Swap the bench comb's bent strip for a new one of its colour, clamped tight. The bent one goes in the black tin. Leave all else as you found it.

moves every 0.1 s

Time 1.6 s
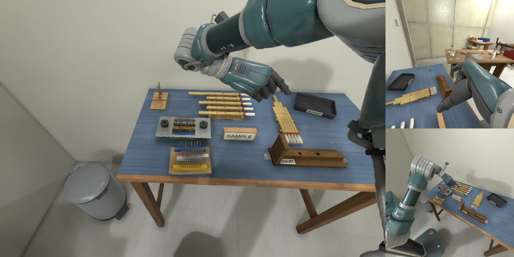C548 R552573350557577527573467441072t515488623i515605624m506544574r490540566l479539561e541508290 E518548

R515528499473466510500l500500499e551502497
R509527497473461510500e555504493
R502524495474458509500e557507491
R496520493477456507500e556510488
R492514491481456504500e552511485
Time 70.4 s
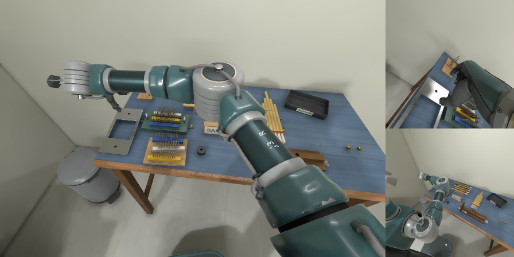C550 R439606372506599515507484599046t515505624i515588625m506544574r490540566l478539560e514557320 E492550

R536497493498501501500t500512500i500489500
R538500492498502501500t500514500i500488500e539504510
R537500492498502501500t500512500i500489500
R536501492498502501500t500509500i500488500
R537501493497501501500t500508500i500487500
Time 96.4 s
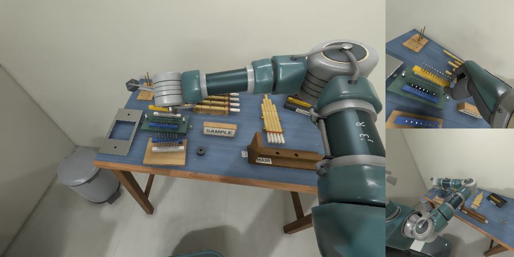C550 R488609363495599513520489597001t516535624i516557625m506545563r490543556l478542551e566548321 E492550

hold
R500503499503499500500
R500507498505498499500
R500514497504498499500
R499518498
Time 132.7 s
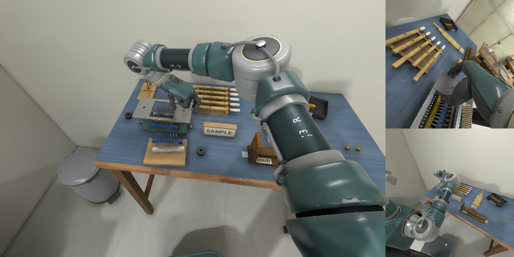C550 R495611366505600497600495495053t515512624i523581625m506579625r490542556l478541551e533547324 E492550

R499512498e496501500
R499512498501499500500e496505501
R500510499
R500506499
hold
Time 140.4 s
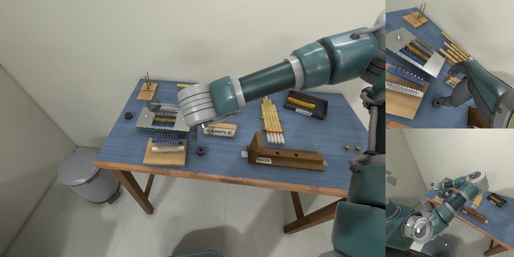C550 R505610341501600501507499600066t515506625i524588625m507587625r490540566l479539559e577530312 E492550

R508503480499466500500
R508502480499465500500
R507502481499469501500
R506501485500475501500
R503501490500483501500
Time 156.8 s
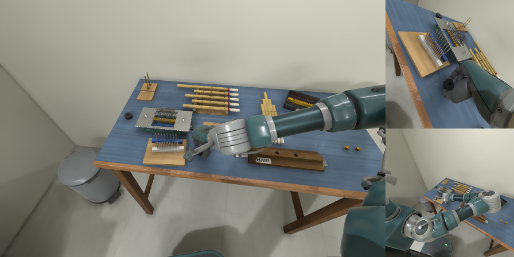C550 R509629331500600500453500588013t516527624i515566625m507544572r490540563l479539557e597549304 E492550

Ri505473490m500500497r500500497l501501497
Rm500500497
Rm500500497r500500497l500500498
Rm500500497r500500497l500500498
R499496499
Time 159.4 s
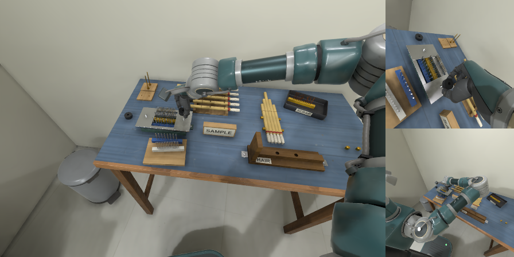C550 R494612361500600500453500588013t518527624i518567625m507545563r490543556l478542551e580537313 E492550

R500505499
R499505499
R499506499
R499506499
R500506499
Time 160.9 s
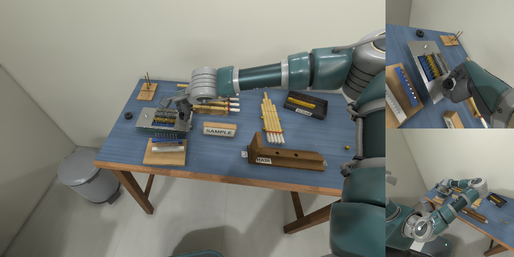C550 R494617361500600500453500588013t518527624i518567625m507545563r490543556l478542551e579540314 E492550

R501501499
hold
R500502500
R499502500
R498502500
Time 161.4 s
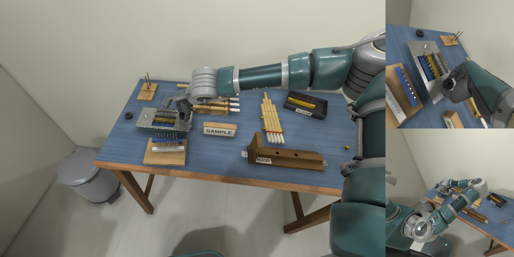C550 R494617362500600500452500588013t518527624i518566625m507545563r490543556l478542551e580540314 E492550

hold
R499503499
R500504498
R500506498e500500500
R500499499e500501500
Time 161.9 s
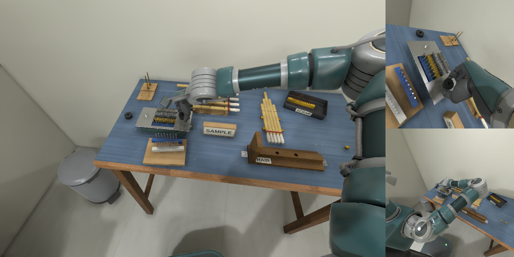C550 R494617362500600500452500588013t518527624i518566625m507545563r490543556l478542551e579540315 E492550

R500499499e500501500
hold
hold
hold
hold
R500501498500524500500e491513507
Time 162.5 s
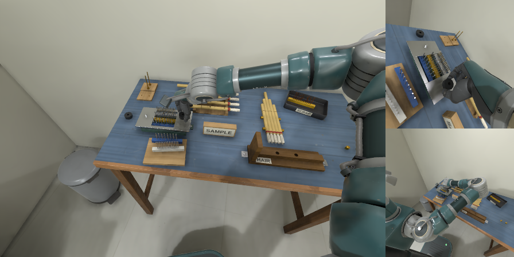C550 R494617362500600500454501589013t518527624i518566625m507545563r490543556l478542551e579540314 E492550

R500501498500543500500
R498500498500536500500
hold
R500500500500504499500
hold
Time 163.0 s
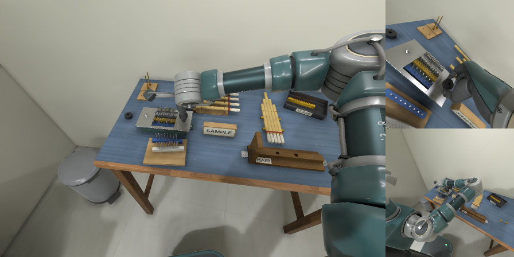C550 R494617361501600499493501600013t517527624i518566625m507545563r490543556l478542551e573543318 E492550

hold
hold
R499501499
hold
R499502499
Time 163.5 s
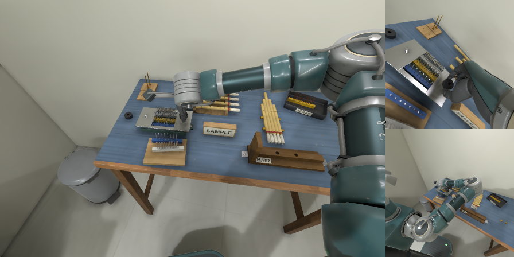C550 R494617362501600500493500600013t517527624i518566625m507545563r490543556l478542551e573543318 E492550

hold
hold
R500501499
R500500499
hold
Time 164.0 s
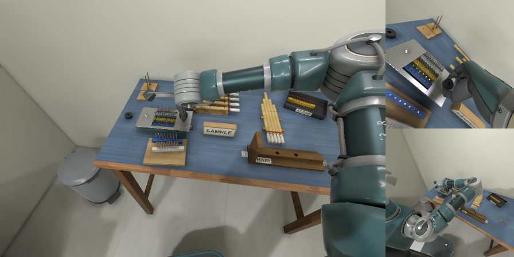C550 R494617362501600500493501600013t517527624i518566625m507545563r490543556l478542551e573543318 E492550

R499499498
hold
R500500498
R499501498
hold
R499502499
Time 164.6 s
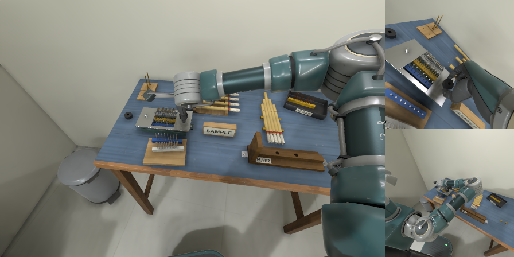C550 R494617361501600500493500600013t517527624i518566625m507545563r490543556l478542551e573543318 E492550

hold
R499502498
R499502499
R498501499
Rt502526492i502473489
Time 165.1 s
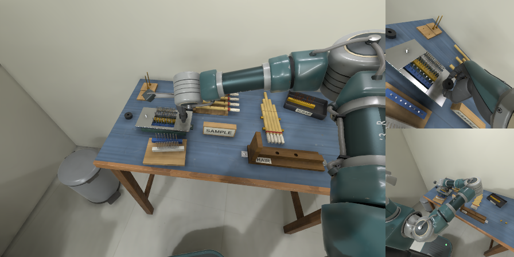C550 R494617361501600500493500600013t517527624i518566625m507545563r490543556l478542551e573543318 E492550

R498500500
R498499501
hold
R500499500
R501498500
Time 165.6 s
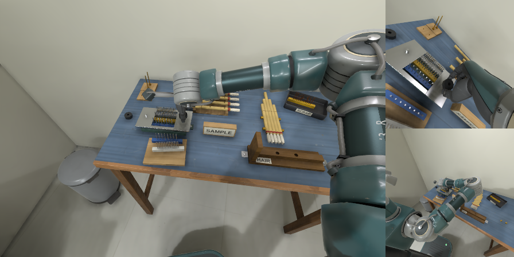C550 R494616362501600499493501600014t518526624i516566625m507545563r490543556l478542551e572543318 E492550

R501499500
R500501499
R500502499
R500503499
R499502499
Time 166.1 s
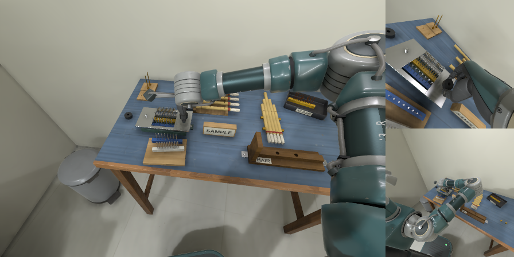C550 R494617362501600499493501600014t518526624i516566625m507545563r490543556l478542551e573543318 E492550

R498503498t500527490
R498502498
R499503499
R499502499
R499502499
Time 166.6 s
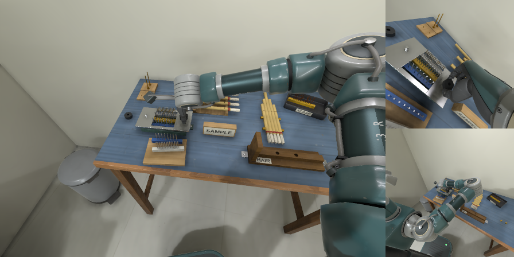C550 R494619362501600500493501600013t517527624i516566625m507545563r490543556l478542551e572544318 E492550

R499502499
R499503499
R499504499
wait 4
R500503498
hold
R499500499500500500500
hold
Rt500526491
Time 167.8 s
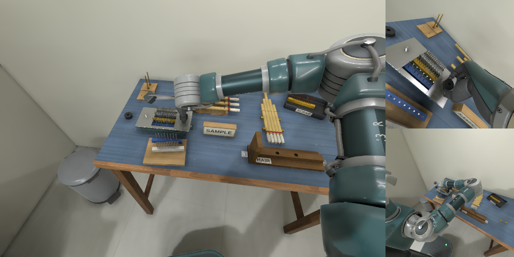C550 R494619362501600500493500600014t517526624i516566625m507545563r490543556l478542551e572544318 E492550

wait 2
Rt500515496i502484495
Rt500501500i500498500
Rt500499500i500501500
Rt500499500i500502500
Rt500499500i500502500
Rt500498500i500502500
Rt499493500i500506500m500499504r500498502l500499502
Rt499494500m500498507r500498506l500499503
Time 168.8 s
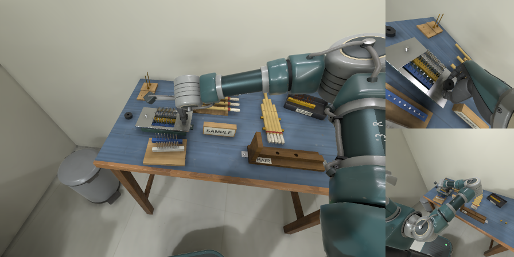C550 R494619362501600500493500600020t517522624i516570625m507545563r490542556l478541552e572544318 E492550

Rt499497500m500499509r500500505l501497504
Rt499500500r500499504l501499505
R499498498i499500500m500501505r500500502l500500503
R498497496r500500502l500500503
R503496492r500500502
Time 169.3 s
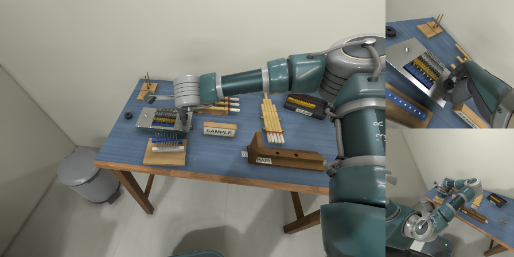C550 R494619361501600500493500600025t516519624i515574625m507544573r490541562l478540557e572544318 E492550

R514498486r500500502l500500502
R518499480r500500502
R509500472r500500502
R491500473i501496500l501500501
R476500483i501496500r500499501
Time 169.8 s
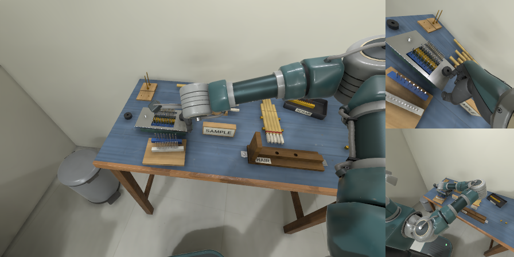C550 R498618352501600500494500600026t516519624i513577625m507544574r490541565l478540559e577544316 E492550

R469500497
R471501515i502501500
R487502527500499500500i501505501
R508501527i500506501
R522499515
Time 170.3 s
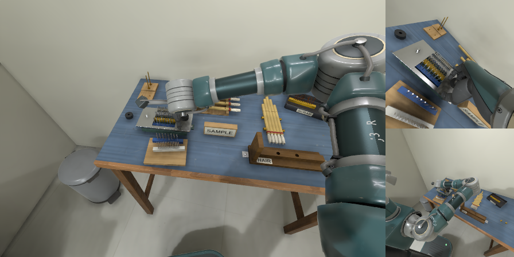C550 R491619358501600500493500600024t516519624i516573626m507544574r490540566l479539560e571545319 E492550

R527498498i499501500
R522499483
R508500473i499497499
R491500474e495497502
R475500482i501496499e479497509
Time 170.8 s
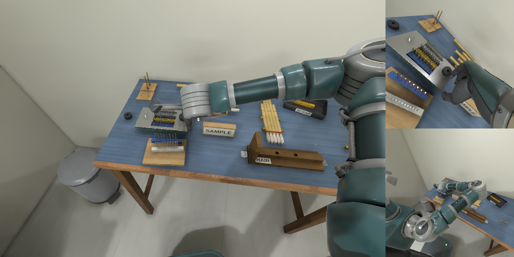C550 R498618352500600500493500600025t516519624i514576625m507544574r490540566l479539560e577544316 E492550

R469500497i501497500e475498511
R472500515
R488501527i501504501
R508500528i500505501
R522499515
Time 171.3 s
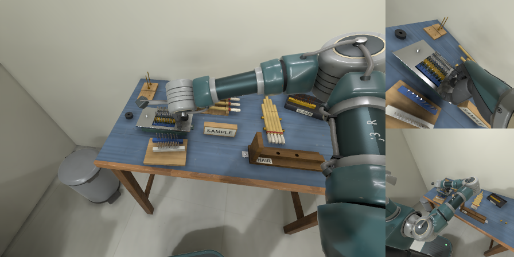C550 R491619358500600500493500600024t516519624i516573625m507544574r490540566l479539560e571544319 E492550

R528499499i499502500
R522500484
R508500472
R490499473i500497500
R476499483i501497500
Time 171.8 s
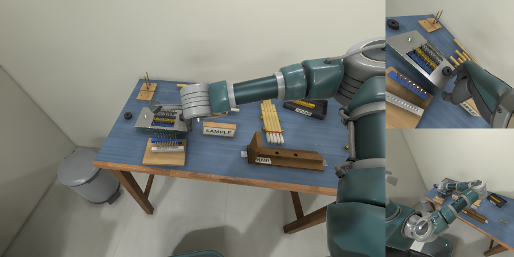C550 R498619352500600500494500600026t516519624i513578625m507544574r490540566l479539560e578544316 E492550

R469500497i502496500
R470500514i501501500
R487502526i501506501
R508501528i500507501
R522499516i500503500
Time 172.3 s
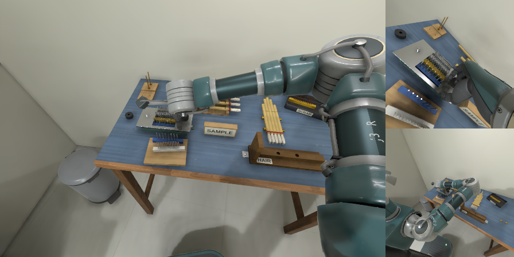C550 R491619358501600500493500600024t516519624i516574625m507544574r490540566l479539560e571545319 E492550

R527498499e523497490
R520499483i499499500
R507500472
R491500473i500497500
R476500482i501495500
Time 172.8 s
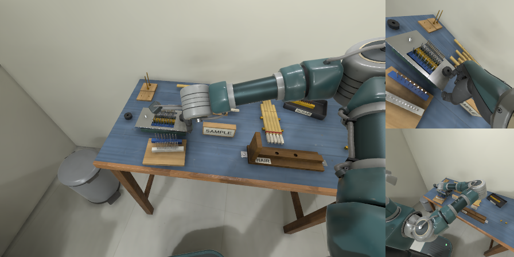C550 R498619352500600500493500600026t515519624i513577626m507544574r490540566l479539560e578545316 E492550

R469500497
R471500515i501500500
R487501527i501504500
R508500528i500506500
R522499515i500503500
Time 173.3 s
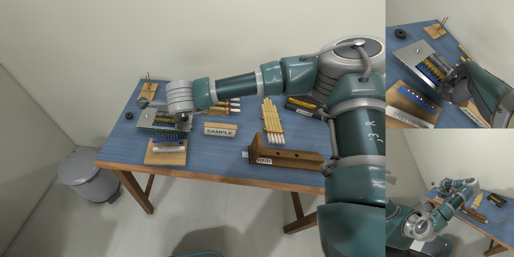C550 R491619358501600500493500600024t516519624i516573625m507544574r490540566l479539560e571545319 E492550

R528499498
R521500483
R507500473i499498500
R490500474i500497500e495497502
R476500482
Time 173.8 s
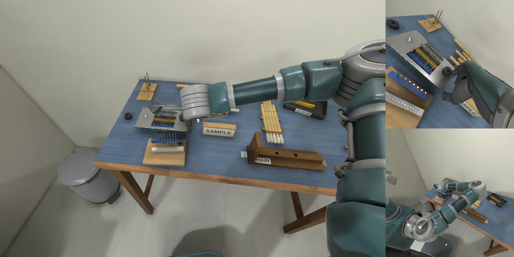C550 R498619352500600500494500600026t515519624i513578625m507544574r490540566l479539560e578545316 E492550

R469499497i502494500
R469500514
R486502527i501504501
R508501527i500506501
R517499519
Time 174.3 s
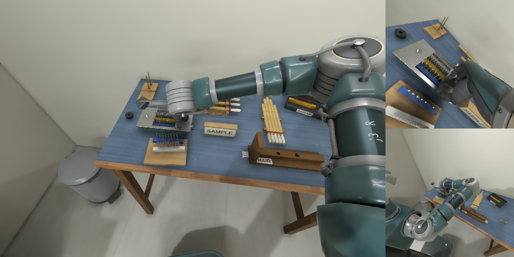C550 R491619358501600500493500600024t515519624i516572626m507544574r490540566l479539560e571545319 E492550

R512498508i499502500
hold
hold
hold
R499486499
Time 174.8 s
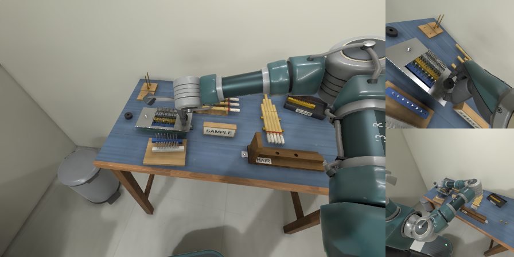C550 R494619361500600500493500600025t516519624i515574626m507544574r490540566l479539560e573545318 E492550

R497473499
R484466501
R468471503
R452482505
R445493506e449496512
